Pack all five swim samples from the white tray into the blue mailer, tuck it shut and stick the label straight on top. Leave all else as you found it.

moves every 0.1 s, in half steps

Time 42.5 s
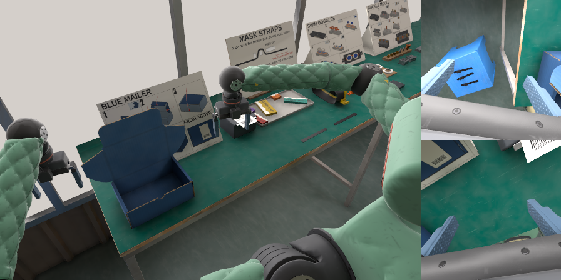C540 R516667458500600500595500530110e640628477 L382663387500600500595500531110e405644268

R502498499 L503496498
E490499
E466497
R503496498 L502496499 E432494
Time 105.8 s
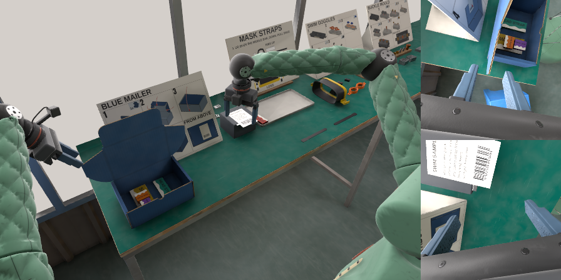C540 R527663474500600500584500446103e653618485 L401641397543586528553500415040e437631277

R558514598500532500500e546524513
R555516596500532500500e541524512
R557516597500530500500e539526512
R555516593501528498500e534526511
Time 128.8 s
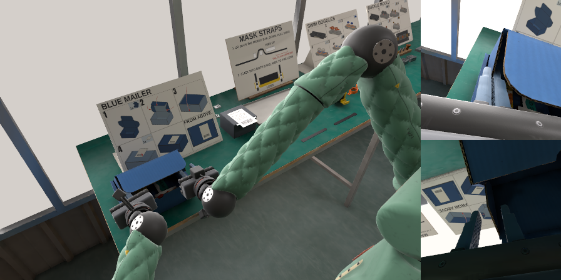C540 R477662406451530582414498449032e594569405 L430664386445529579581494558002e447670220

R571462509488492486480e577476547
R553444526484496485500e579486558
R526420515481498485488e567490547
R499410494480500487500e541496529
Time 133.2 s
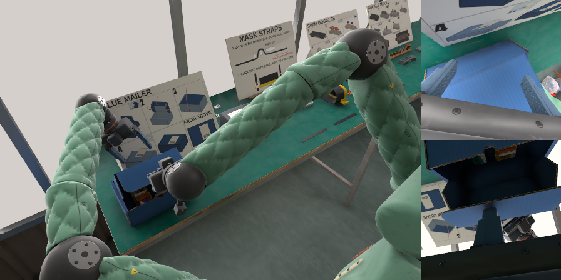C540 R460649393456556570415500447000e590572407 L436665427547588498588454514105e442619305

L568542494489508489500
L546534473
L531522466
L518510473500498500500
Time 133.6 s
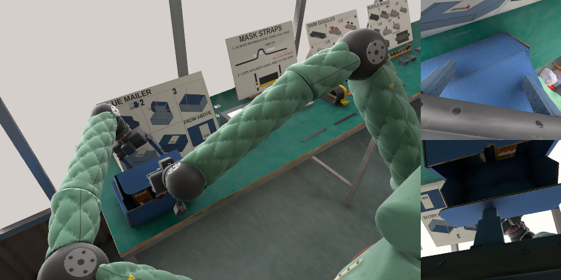C540 R460649392456556570415500447000e590572406 L445671422550586494586451514105e441621302

hold
hold
hold
R502510501
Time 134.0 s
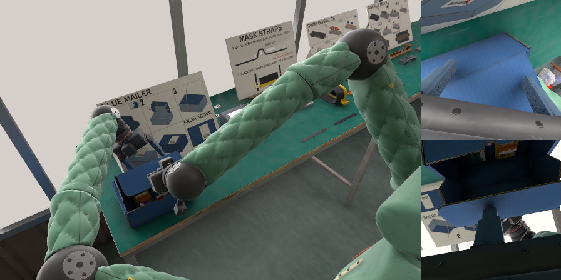C540 R460649393456556570415500447000e590572407 L445672422551586494586451514105e441621301

R502522501 L503500500500502503500
R497530508
R493526515
R492524517 L501498498500502503500
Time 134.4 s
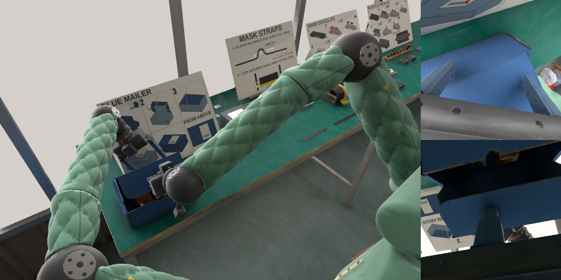C540 R459655395456556570415500447000e588574408 L445672422550586493586451514105e441621301

R495524514 L502498497499504504500e495512509
R498528509 L504500495499506507500
R500534503e476518499 L502502494500508510500
R504534498 L503504492501510511500
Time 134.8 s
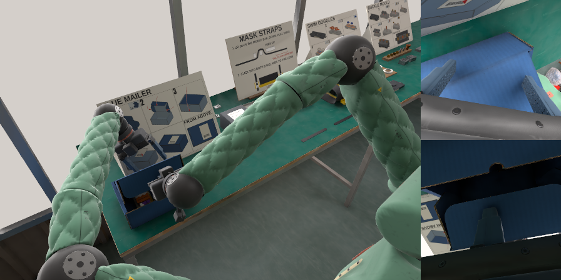C540 R458662396456556570415500447000e585576408 L445672422546589491589455510105e441621301

R508532493 L503506490500512513500
R509530492 L503508490501510516500
R509528489 L503510492499510517500
R510524487 L502510494501508516500
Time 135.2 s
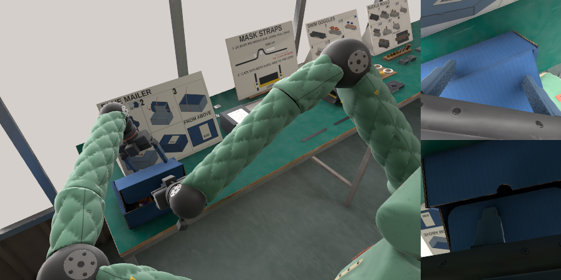C540 R459669393456556570415500447000e583577407 L445673420537592489593463504105e442619301

R510518487 L501508496500506513500
R508508493 L501506496500504510500
R504502498
L501504498
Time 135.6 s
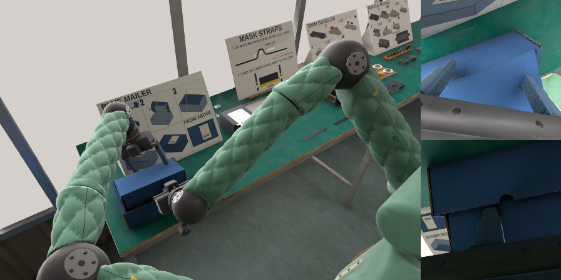C540 R460671392456556570415500447000e582577406 L445674420533594489594467503105e443618301

hold
R503494500
R507488491 L501506498501502508500
R517480478 L502508497502504514500
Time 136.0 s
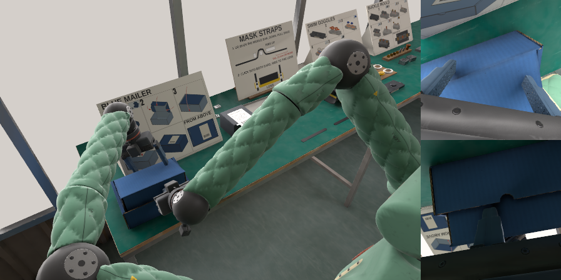C540 R461670391456556570415500447000e582577406 L445674420531594489595469502105e443618301

R532468462e511484483 L502510497501504518500
R546458460503498500510 L501510496500504520500
R558466500509492489507 L501508496500502520500
R566480549516486479509 L500508497499502517500
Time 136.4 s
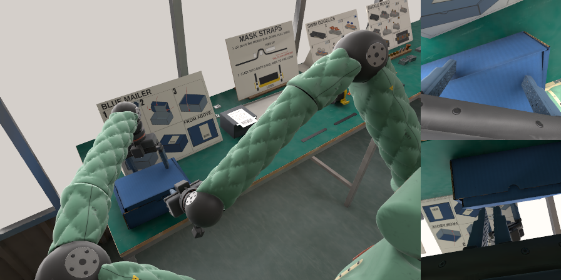C540 R471664388456555571418507444009e589572404 L445676419520597488598480501105e444615300

R569490578518482473500e556486546 L501508498499502514500
R570490579519480472508e560486544 L501512498500500513500
R570490577522480472500e560486544 L501510498501500511500
R570490577522480472504e560488544 L501508498500500510500
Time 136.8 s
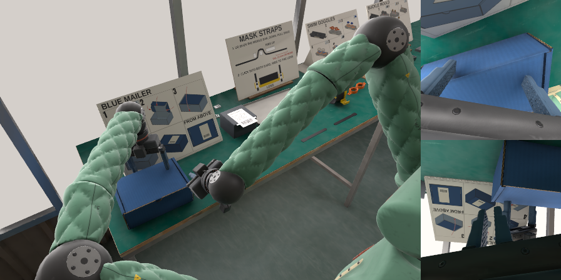C540 R485663404456553573430531435016e603567413 L445676419514598489599486500105e445614299

R570492579520480470500e561492542
R567492580519482472505e562494541 L500506497499500504493
R566494579521482473500e560500546 L496478495500496500500
R565494576521480473504e560520579 L493448489501490498476
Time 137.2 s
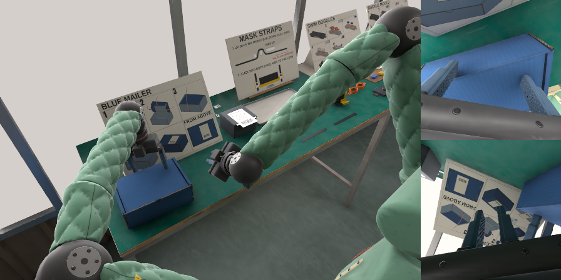C540 R498662421457551574448553433025e618565421 L444674418515598489599485502088e445613299

R567494577521480473500e564524585 L491434473502478504500
R570494579521482473504e566520571 L490442457503468510483
R570494577521482473500e566532579 L489454446505464514500
R567496574521482473500e570534577 L486460443505464514483
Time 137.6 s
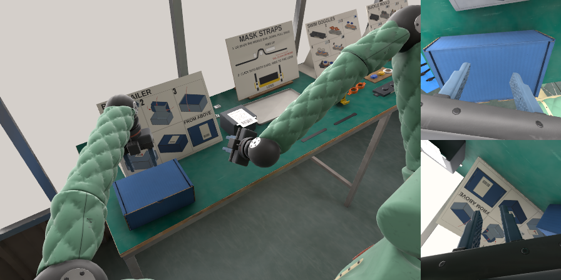C540 R512661437456549575470571436029e634569437 L441663409510599495597491524053e447609288

R566500581519480472500e576544581 L485460448505464514500
R564498577521480473500e578546576 L486460449503466512484
R567498577521480473500e583558582 L486458446503466512500
R570498577521482473500e588560576 L488460447503466512500
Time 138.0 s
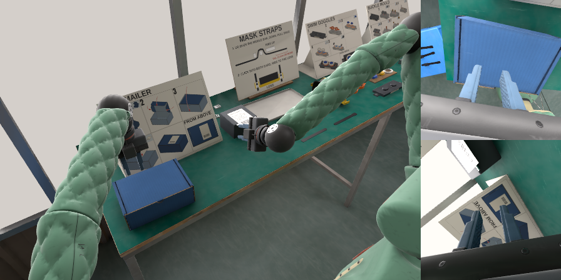C540 R525661453454547576494583445029e653578453 L438655399502600499588498547031e450607275

R570496577521482473500e592566571 L493472467501478508500
R567496577521480473500e595568563 L500488487500492503500
R567498577521480473500e598574560
R563498572520482475500e592576551
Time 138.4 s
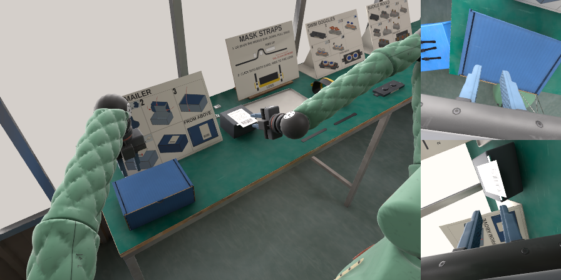C540 R539661469452544576518589459029e675592466 L437653396500600500585500553031e451606270

R541496545512490484500e555548530
hold
hold
hold
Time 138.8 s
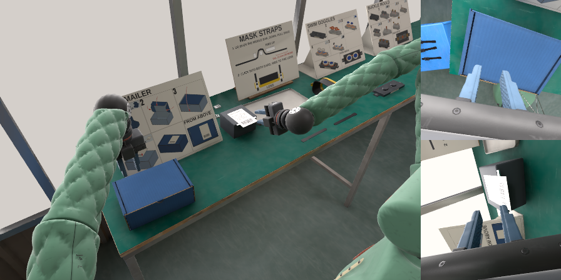C540 R542661473452544576524590463029e682597469 L437653396500600500585500553031e451606270

R503498500
hold
R504498501
R504498501 L504496501
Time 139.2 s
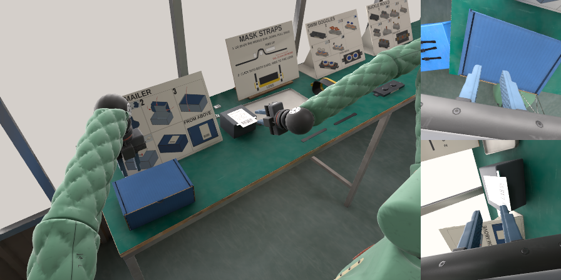C540 R542661473452544576523590463029e683597469 L437653396500600500585500553031e451606270

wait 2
L503496500
hold
R499510504508500503500
R493532512517500511500
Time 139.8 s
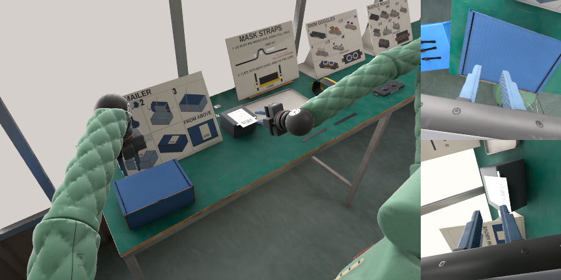C540 R542663474452540578522592466029e682598469 L438653396500600500585500553031e451606270

R488550519525500517500
R488554519530500520500e438536538
R487548517528500516500
R485536519522500514500
